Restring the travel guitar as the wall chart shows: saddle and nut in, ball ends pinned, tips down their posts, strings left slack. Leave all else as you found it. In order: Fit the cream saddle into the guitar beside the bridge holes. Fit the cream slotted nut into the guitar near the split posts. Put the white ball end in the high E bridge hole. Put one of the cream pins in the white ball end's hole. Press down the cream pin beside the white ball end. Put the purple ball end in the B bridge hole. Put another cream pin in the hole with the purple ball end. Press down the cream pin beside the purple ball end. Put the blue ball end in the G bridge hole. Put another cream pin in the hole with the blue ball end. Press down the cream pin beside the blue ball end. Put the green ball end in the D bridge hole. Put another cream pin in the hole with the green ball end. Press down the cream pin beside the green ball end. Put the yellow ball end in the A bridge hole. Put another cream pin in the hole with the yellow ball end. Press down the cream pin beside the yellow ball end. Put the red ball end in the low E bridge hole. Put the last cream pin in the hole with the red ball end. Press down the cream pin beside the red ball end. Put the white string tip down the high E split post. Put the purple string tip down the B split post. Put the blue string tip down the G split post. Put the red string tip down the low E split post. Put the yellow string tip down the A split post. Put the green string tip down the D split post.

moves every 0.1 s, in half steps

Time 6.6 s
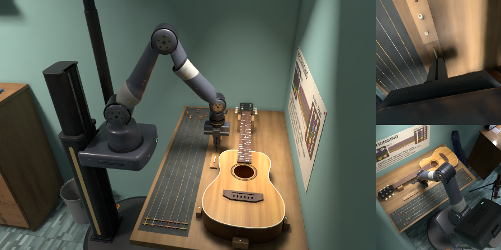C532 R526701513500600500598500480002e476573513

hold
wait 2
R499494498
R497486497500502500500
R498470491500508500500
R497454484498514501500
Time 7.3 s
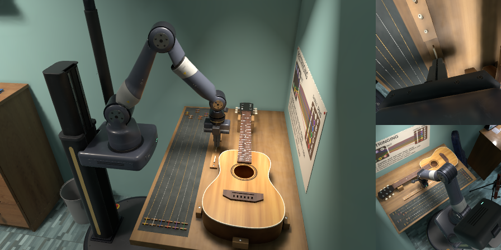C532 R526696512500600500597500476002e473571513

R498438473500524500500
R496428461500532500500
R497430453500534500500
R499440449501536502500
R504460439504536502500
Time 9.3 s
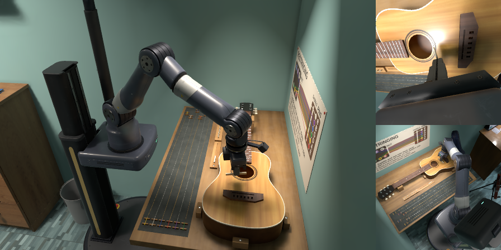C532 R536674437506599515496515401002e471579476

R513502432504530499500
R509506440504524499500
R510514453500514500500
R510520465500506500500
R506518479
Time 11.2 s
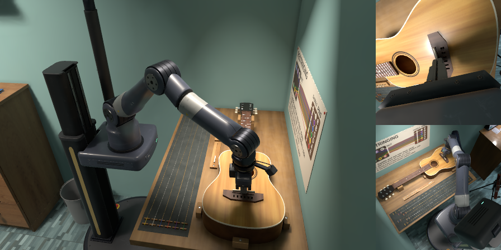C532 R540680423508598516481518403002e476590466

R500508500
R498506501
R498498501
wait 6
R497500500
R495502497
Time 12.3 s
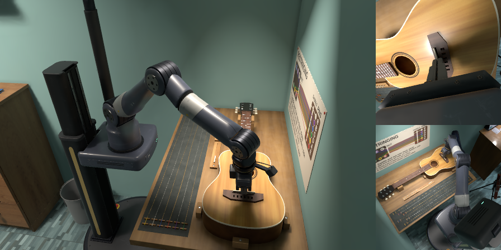C532 R540680423508598516481518403002e476591465

R496504495
R496504495
R497500497493500501500
R496500498486500502500
R496502498481500503500
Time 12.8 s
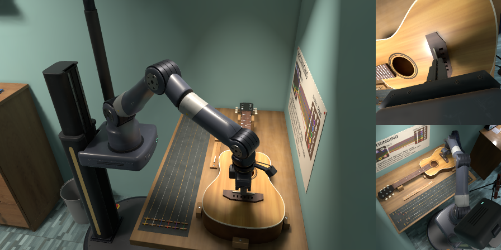C532 R540681422508599512480513403002e476590466

R494502500481500503500
R493502501484500503500
R493502501488500505500
R494504500494500505500
R494502500497500505500
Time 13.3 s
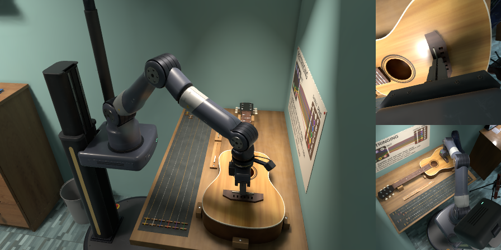C532 R539681423505600500480501402002e476587470

R494502500500500506500
R496504498501500507500
hold
R497502500500500503500
hold
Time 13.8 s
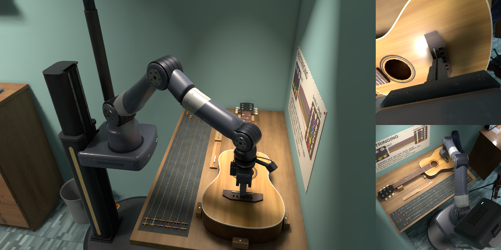C532 R539682423501600500480500402002e477588470

R499502498
hold
R500504500
hold
hold
R500500500500500500510
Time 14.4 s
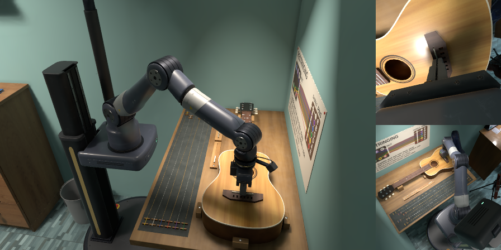C532 R539682423501600500480500402002e477589470

R500500500500500500508
hold
hold
R498496501
R498490501
R497484503500498500500
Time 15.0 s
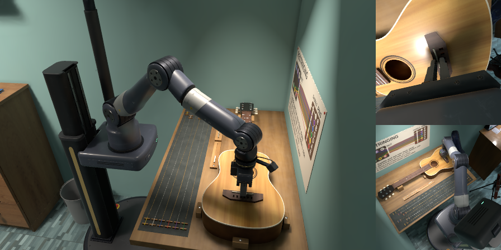C532 R540681423500600500480500402010e477588470

R495474509500494500500
R493470519500486500504
R487478540500474500500
R481490558500462500500
R478498571500452500500
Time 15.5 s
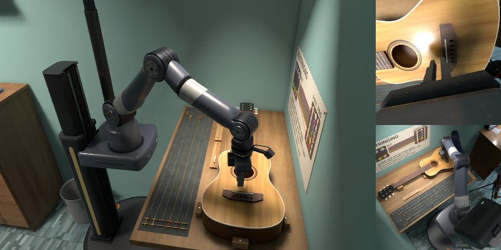C532 R537676431500600500499500400014e474582476

R478502576500448500500
R476502580500446500500
R476502577500448500500
R476504577500448500500
R476504577500446500500
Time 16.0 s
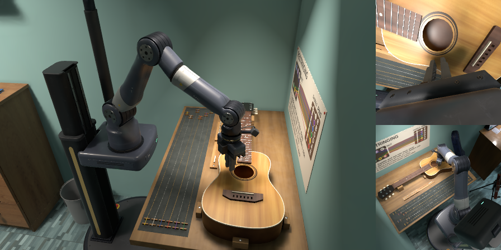C532 R531677452500600500548499412014e468572487

R476504577500446500500
R476504577501446502500
R476504577501446502500
R476504577500448500500
R476504577500448500500
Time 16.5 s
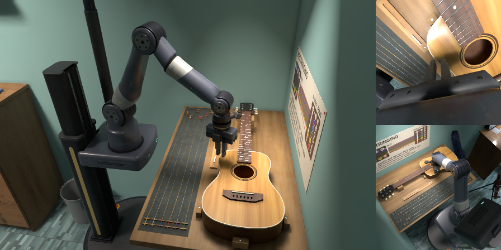C532 R525679474500600499585500448014e463566497

R478506573500450500500
R483514564500458500500
R486526551500468500500
R493540532503482500500
R497550518
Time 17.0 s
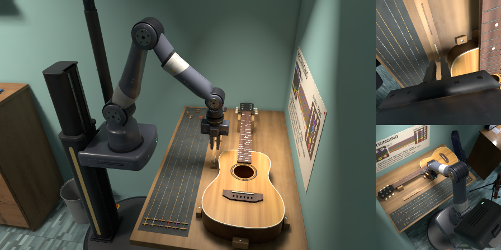C532 R521685490500600499598500480014e463565503

R500552513500500500500
R499546511
R499534508
R500520503
hold
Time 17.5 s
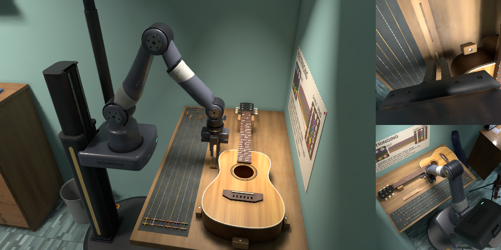C532 R521696492500600499598500480014e471570503

R497502500
hold
hold
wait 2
R500500497
hold
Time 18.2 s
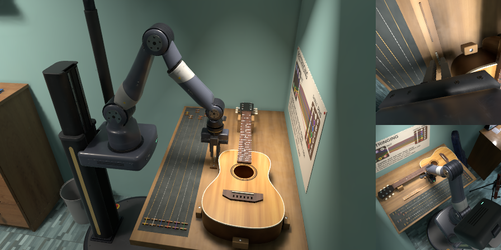C532 R522696492500600499598500480014e471570503

hold
R499504498
R499510498502500499500
R497516500
R497518500
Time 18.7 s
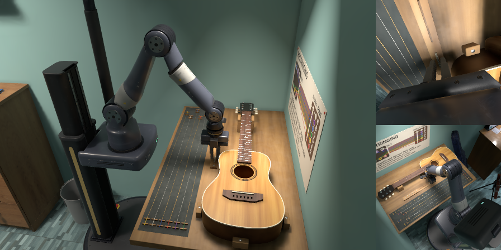C532 R521699492500600500598500480014e472571502

R497514500
R499508498
hold
hold
hold
R498498501501500502486
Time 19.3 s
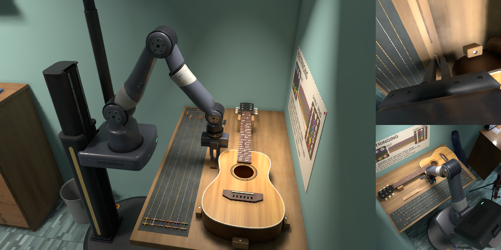C532 R521701492500600500598500480014e474572502

hold
hold
R499500498
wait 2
R499494498
R498486501
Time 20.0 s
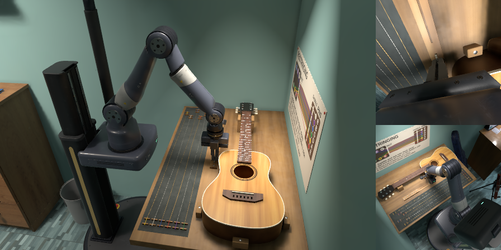C532 R521700492500600501598501480004e474572502

R500470506500506500500
R503454513500512500500
R508436522500522500500
R510428531500532500500
R512430537502536499500
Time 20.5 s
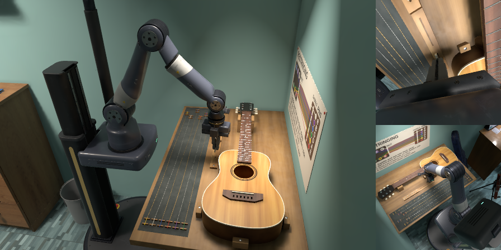C532 R523689496500600500595500468004e465566506

R516440541503536500500
R526458546504536502500
R533476551506536500500
R535490554507536499500
R538494557507536499500
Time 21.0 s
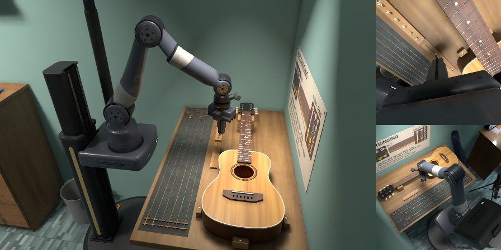C532 R531677510501600504575502434004e464565511

R539494556507536499500
R539494559507536499500
R538494557507536499500
R539496556507538499500
R539496556507538499500
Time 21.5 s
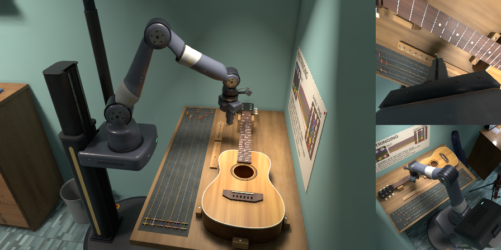C532 R542675526503600509548507413004e470569516

R538494554507536499500
R539494556507536499500
R538494557507536499500
R538494557507536499500
R538494554507536499500
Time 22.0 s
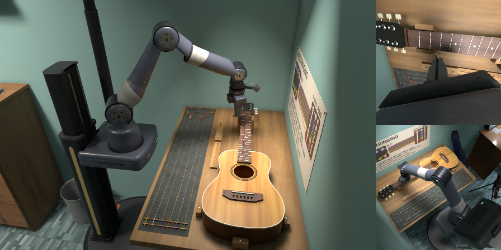C532 R553674542507599513515512402004e476574522

R539494556507536499500
R538494554507534499500
R537498550506530500500
R532504544504526499500
R526514533502516499500
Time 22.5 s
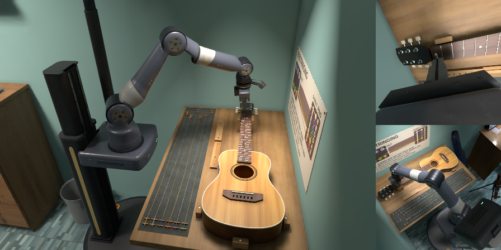C532 R564674557511598515485517403004e482580529

R521520524502506499500
R516518516
R509510508
hold
hold
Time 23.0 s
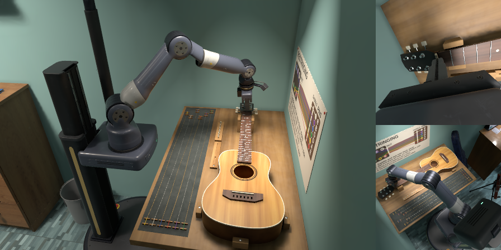C532 R568678561512598516482518403004e486584531

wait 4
R497496497
hold
hold
hold
R497500500
R496502501
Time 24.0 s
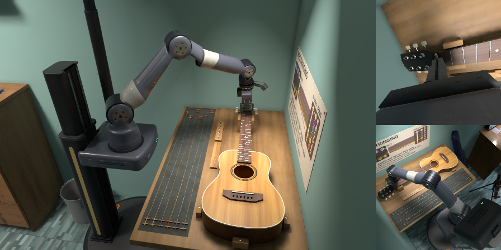C532 R568678561512598516483518403004e486584531

R496504501499502498500
R497506503
hold
R497500500
R497502500
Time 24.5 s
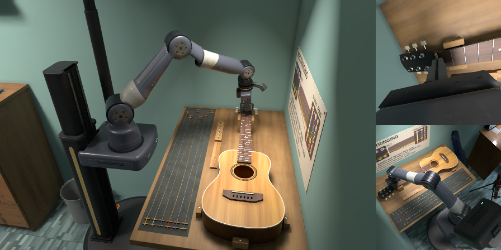C532 R567680562513598515482517403004e486585532

R499504498
R499506498
R499506498
R499498498
hold
hold
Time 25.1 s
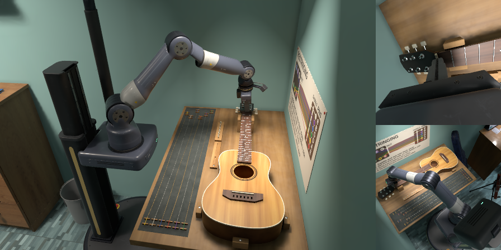C532 R568681562513598515482517403004e486585532

R496498498
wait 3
R497500497
R498502494
R498504494
R498504494496500501500
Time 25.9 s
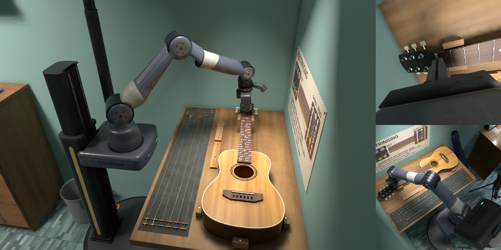C532 R567681561513598515482518403004e487585532

R496500495488502502500
R496500495484502503500
R495502497483500504500
R495502497483500504500
R495502497486502502500
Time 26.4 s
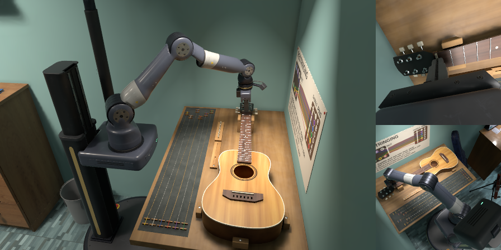C532 R567682562510599502480504402004e488587536

R495500497491502502500
R495502497497500505500
R497504497499500508500
R497504497501500510500
R497502497502500509500
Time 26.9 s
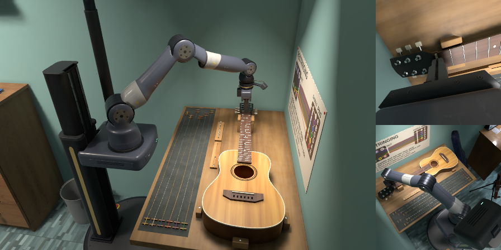C532 R567682562505600499480500402004e490590537

R497502497502500506500
R500502497501500504500
hold
R500502497
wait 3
R499498498500500500510
R499498498500500500509
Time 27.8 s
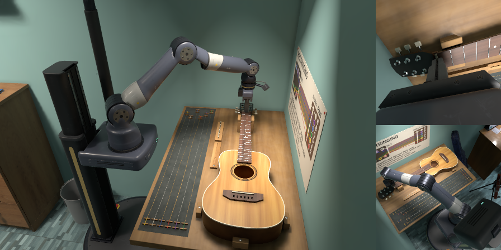C532 R567682562501600500480500402004e491592537

hold
hold
hold
hold
R497496497
R499490498
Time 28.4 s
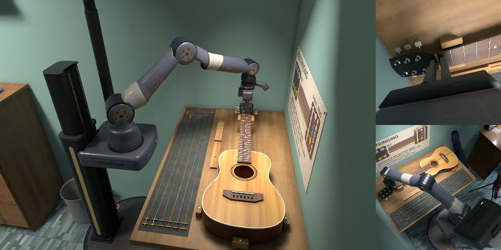C532 R567682561501600500480500402013e491592537

R497482497
R491472489496500501500
R479468476488498502500
R463476453480496504500
R448486432474496506500
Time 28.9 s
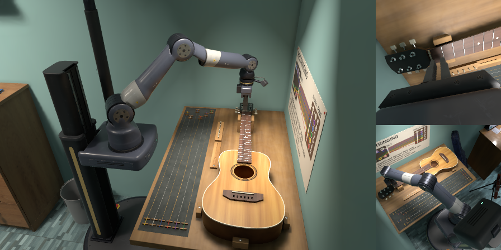C532 R563676556499600491482491402013e488587536

R437492419469494510500
R431494412466490513500
R431498412465488514500
R431498412467488517500
R430500410469488519500
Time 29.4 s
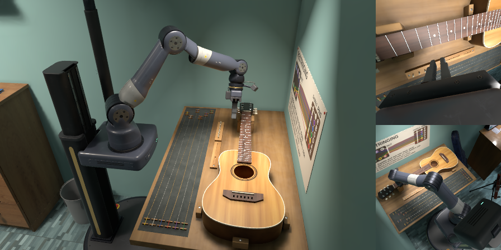C532 R545675533490592462493461408013e480579533

R431500409470486520500
R431500412472484523500
R432500413475484523500
R432502410477484525500
R432502410478482526500
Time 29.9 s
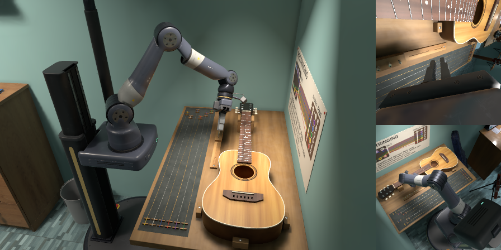C532 R529676511481578440513442420013e477575528

R432504413480482530500
R434504415483482530500
R435506414485480528500
R436506415488480529500
R435508416490480532500
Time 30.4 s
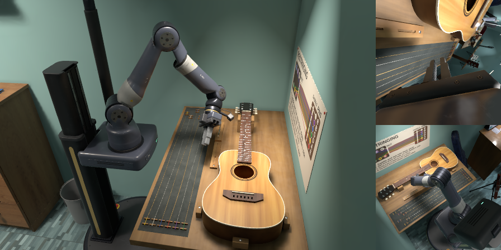C532 R509677486474559424546438436013e476573522

R436510415491480533500
R436510415493480532500
R438510417496478532500
R438510417497478531500
R439512418500478531500
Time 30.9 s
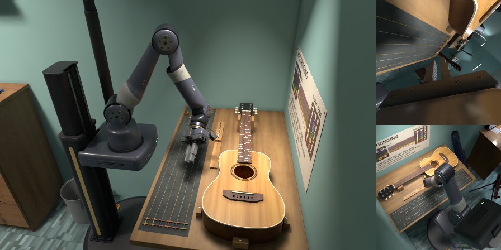C532 R492680462474547415575454452013e477573512

R439514418503478531500
R439514418503478531500
R440516420505478530500
R440516420507478530500
R440518420510478531500
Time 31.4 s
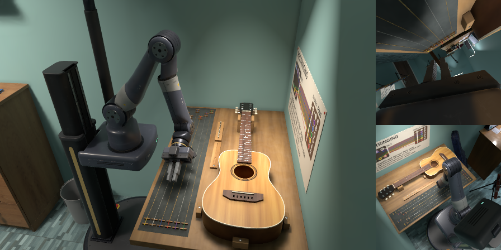C532 R477684442478543412592478467013e476575495

R443520423510480528500
R453524432507484520500
R464528444504488515500
R477532457
R486530468501498502500
